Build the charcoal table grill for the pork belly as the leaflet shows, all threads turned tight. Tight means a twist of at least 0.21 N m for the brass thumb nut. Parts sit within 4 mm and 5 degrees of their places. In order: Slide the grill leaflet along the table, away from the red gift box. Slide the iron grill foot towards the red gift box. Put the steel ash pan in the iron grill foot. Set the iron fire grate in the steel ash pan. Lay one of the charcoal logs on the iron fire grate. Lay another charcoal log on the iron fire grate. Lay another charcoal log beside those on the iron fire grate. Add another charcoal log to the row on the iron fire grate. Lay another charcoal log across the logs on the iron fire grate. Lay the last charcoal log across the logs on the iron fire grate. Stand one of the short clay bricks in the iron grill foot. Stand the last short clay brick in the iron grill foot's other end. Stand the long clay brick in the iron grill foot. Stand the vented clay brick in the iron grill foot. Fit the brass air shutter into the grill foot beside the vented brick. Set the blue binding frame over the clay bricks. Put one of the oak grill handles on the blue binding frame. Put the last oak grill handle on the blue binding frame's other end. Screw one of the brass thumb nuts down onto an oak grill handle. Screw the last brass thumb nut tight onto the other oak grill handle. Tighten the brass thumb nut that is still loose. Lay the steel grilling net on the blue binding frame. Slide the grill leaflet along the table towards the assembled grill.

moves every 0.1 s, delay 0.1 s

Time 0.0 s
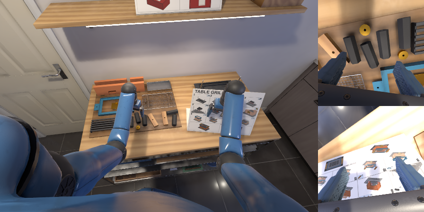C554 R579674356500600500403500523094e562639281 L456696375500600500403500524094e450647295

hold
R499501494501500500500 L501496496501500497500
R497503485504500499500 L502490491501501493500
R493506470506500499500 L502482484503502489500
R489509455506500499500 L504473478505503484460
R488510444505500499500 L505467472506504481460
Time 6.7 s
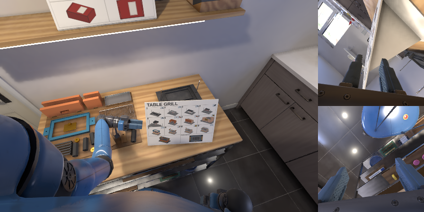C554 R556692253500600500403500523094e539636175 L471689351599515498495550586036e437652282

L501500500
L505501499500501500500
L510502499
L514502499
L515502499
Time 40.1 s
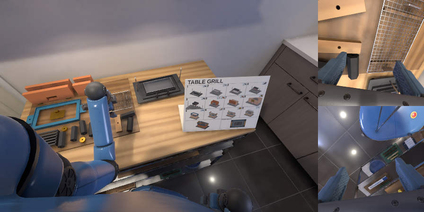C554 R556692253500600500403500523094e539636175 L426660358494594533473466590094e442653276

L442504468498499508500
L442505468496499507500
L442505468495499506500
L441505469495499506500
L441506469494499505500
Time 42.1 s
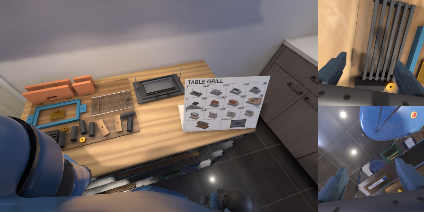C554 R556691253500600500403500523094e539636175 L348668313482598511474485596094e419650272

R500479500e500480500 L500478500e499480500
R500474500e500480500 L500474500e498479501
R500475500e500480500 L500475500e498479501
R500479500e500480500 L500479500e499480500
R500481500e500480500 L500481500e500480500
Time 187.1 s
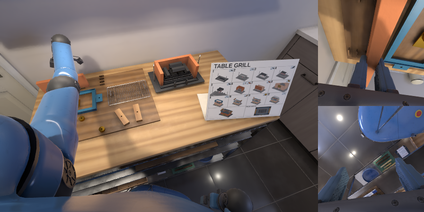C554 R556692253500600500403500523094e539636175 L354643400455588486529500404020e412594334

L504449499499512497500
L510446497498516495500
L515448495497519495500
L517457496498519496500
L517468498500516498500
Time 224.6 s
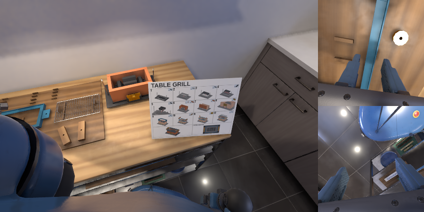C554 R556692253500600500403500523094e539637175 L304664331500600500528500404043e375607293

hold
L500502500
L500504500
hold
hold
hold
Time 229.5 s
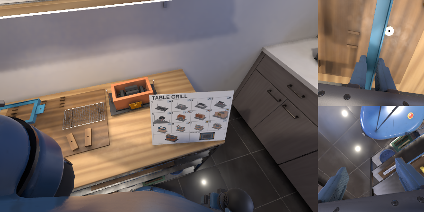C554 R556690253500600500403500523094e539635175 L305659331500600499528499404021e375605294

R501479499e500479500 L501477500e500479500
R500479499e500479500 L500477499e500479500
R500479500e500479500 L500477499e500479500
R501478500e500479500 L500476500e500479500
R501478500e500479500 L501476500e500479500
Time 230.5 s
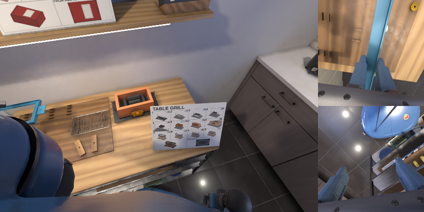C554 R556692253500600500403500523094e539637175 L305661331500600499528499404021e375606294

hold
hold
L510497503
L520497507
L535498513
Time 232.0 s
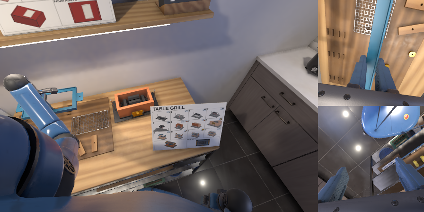C554 R556692253500600500403500523094e539636175 L355660358491599509528511405021e410636298

L552497528505500500500
L552498527505500500500
L553498526504501499500
L554498525504501498500
L556498523503500498500
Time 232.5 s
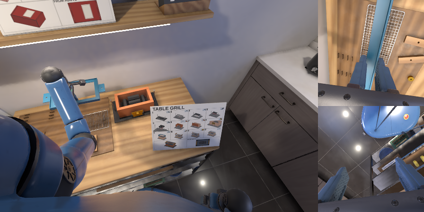C554 R556692253500600500403500523094e539636175 L384660373491598515529517406021e424640302

L556498522502500498500
L556498521502501498500
L556498519502501497500
L556498517501500497500
L557499516499500497500
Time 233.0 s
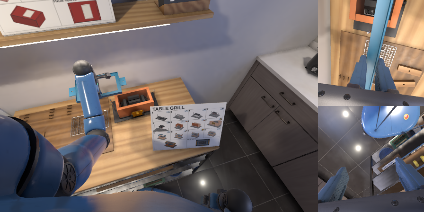C554 R556692253500600500403500523094e539636175 L415660385495598517529518406021e435639306

L558502514498501497500
L557505511497501498500
L556509507495500498500
L549515500493500498500
L539520495493500499500
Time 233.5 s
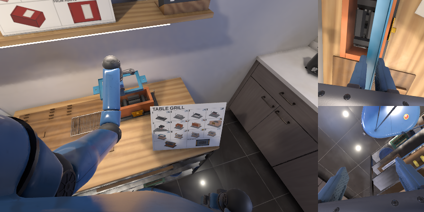C554 R556692253500600500403500523094e539636175 L446664391500600508530508405021e447636312

L526522494494500500500
L515522496496500500500
L506521498
L502519499
L501511500
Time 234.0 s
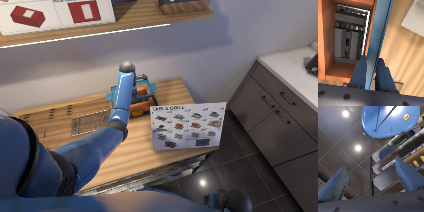C554 R556692253500600500403500523094e539636175 L457676389500600498530498405021e451636312

hold
hold
hold
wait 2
L499498499
hold
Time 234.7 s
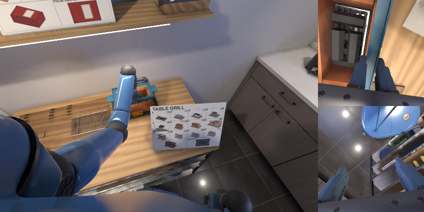C554 R556692253500600500403500523094e539636175 L457680389501600499530499405021e451636311

hold
L500497500
hold
hold
L500502500502500501500
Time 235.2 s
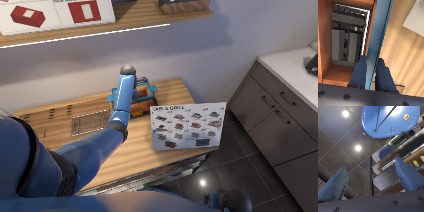C554 R556692253500600500403500523094e539636175 L457679389501600499530499405021e451636311

L500507500
L500509499502500501500
L500507500
L500505500502500501500
L500503500
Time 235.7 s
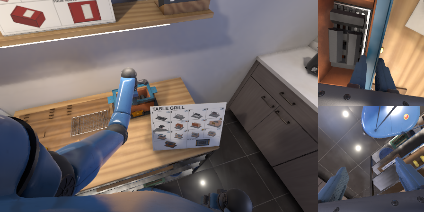C554 R556692253500600500403500523094e539636175 L457684389499600501530501405021e451638310

L500501499
hold
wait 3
L500499500
L500500500
L500502500
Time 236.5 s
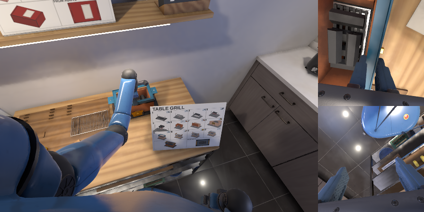C554 R556692253500600500403500523094e539636175 L457685389499600501530501405021e451638309

L500503500
L500504499
L500504499
L500504500501500500500
L500503500
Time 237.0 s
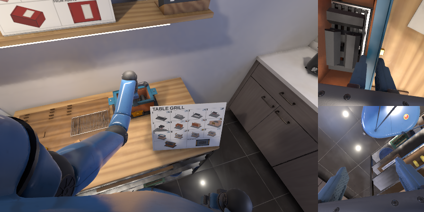C554 R556692253500600500403500523094e539636175 L457688389499600501530501405021e451638309

L500503500
L500504500
L500504500
L500503500
hold
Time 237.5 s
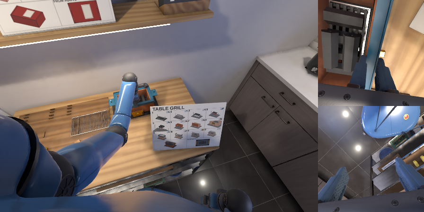C554 R556692253500600500403500523094e539636175 L457691389499600501530501405021e451639308

hold
L500500499500500500512
hold
hold
hold
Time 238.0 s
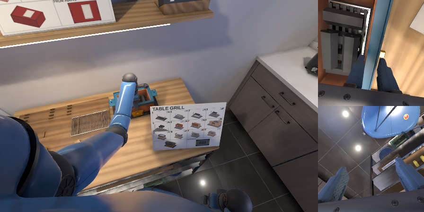C554 R556692253500600500403500523094e539636175 L457691389500600501530501405033e451639309

L500496500
L500487500
L499478500500502500500
L497475498500505500500
L492478493499508500500
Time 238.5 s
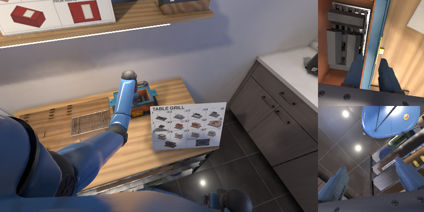C554 R556692253500600500403500523094e539636175 L456683388500600502527502404033e450638309

L484484485499512500500
L475490477500517500505
L467497471500521500500
L462503467500523500500
L459508466500525500500
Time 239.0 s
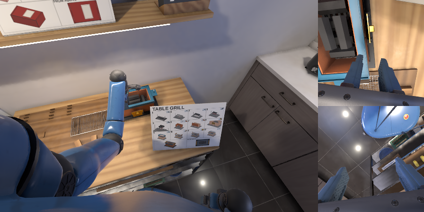C554 R556692253500600500403500523094e539637175 L444679377500600502498502400033e446643302

L458511465501527501500
L457512463500528501500
L457513460499528501500
L459513460498527500500
L461514461498526500500
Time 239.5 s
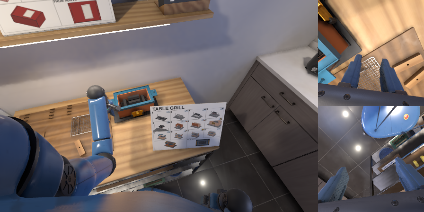C554 R556692253500600500403500523094e539637175 L418686355501600502445502417038e439652281

L461517463499526501500
L462521465499526501500
L464526467499526501500
L468531471499526501500
L476534479500523501500
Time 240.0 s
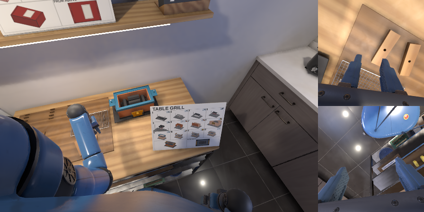C554 R556692253500600500403500523094e539636175 L398699336500600500412500453038e438655269

L485532487500518500500
L493527494500512500500
L498518499500507501500
L500509500
hold
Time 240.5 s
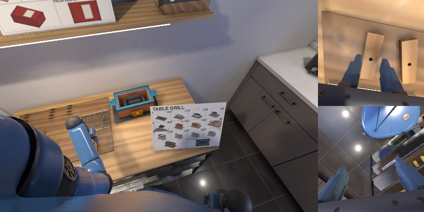C554 R556692253500600500403500523094e539636175 L394711332500600500404500472038e439655266

hold
hold
L500501501
L500504501
L500505501
L500505501
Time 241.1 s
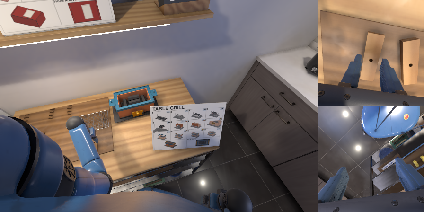C554 R556692253500600500403500523094e539636175 L394712332500600500404500471038e439655266

L500505500
L500505500
L500505500
L500505500
L500506500
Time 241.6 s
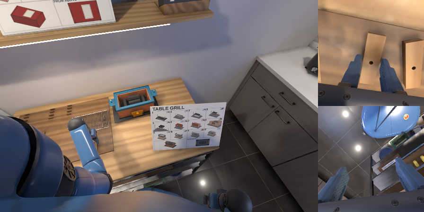C554 R556692253500600500403500523094e539636175 L394715333500600500404500471038e439655267

L500505500
L500503500
hold
hold
hold
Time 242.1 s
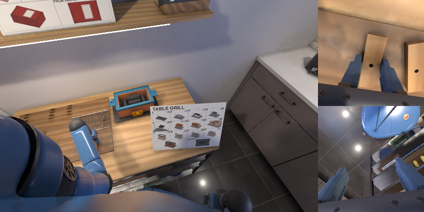C554 R556692253500600500403500523094e539636175 L394717333500600500404500471038e439655267

L500499500500500500484
hold
L500500500
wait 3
L500495500
L500484500
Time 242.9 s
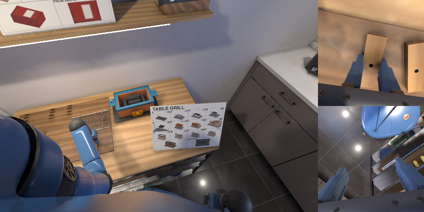C554 R556692253500600500403500523094e539636175 L394717333500600500404500471031e439655267

L501476502
R500500500 L502474505
L505473514
L510470528
L514467540
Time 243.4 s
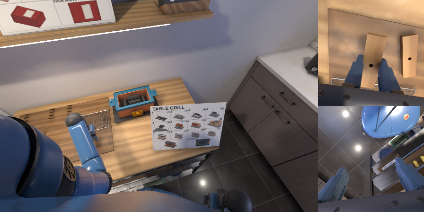C554 R556692253500600500403500523094e539637176 L396703337500600500404500471031e437654272

L517466548
L518466552
L519466553
L519467553501499500500
L519468553
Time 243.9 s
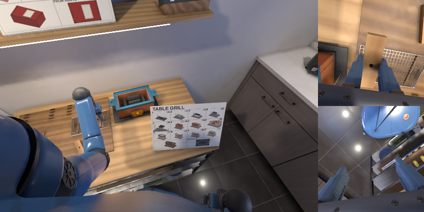C554 R556692253500600500403500523094e539637175 L405685364500600500404499471031e433646295

L519471551
L517477548
L515485542
L511496531
L507506520500499500500
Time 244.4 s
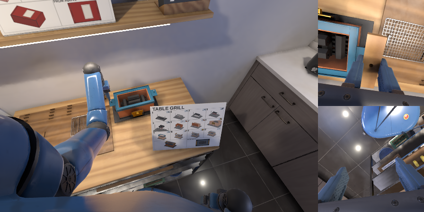C554 R556692253500600500403500523094e539636175 L415673390500600500404499471031e433632315

L503513509
L501513503
L500508500
hold
hold
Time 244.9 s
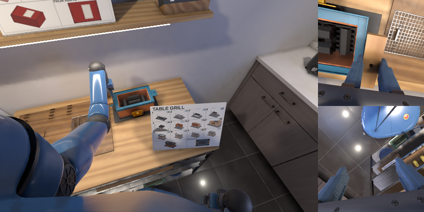C554 R556692253500600500403500523094e539637175 L416678394500600500405499470031e433631317

L500503500
L500507499
L500509499
L499509499
L499507500
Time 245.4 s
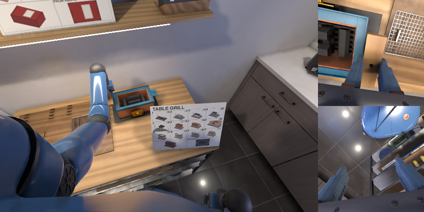C554 R556692253500600500403500523094e539637175 L416682394500600500405499470031e433631316

L500505500
hold
hold
hold
L500500500500501499500
hold
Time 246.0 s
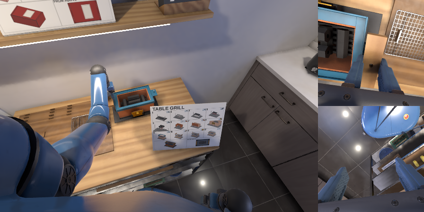C554 R556692253500600500403500523094e539637175 L416683394500600500405499470031e433631316

L500501500
L500503500
L501505500
L500505500
L500505499
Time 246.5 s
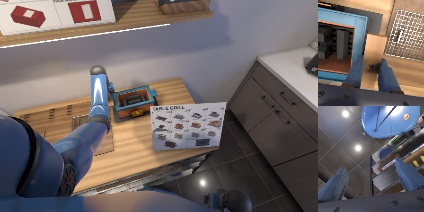C554 R556692253500600500403500523094e539637175 L416685394500600500404500471031e433631316

L500505499
L500506500
L500505500
L500505500
L500504500
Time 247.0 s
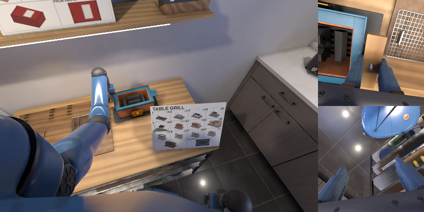C554 R556692253500600500403500523094e539637175 L416688394500600500404500471031e433631316

L500500500
hold
hold
hold
hold
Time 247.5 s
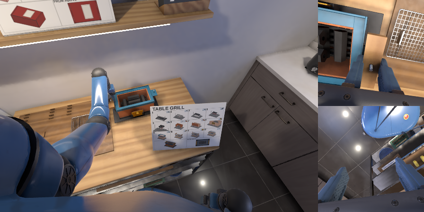C554 R556692253500600500403500523094e539637175 L416688394500600500404500471031e433631316

hold
L500500500500500500510
L501500500500500500508
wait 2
L500499500
L500492500
L500481500
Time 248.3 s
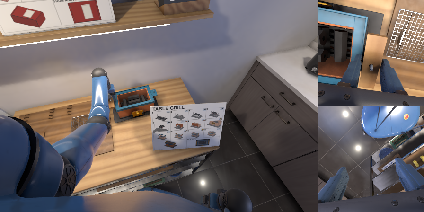C554 R556692253500600500403500523094e539637175 L416688394500600500404500471039e433631316

L498475498501499500500
L497476495501498500500
L492482486502498500500
L485489477502497501500
L478499465503495501500
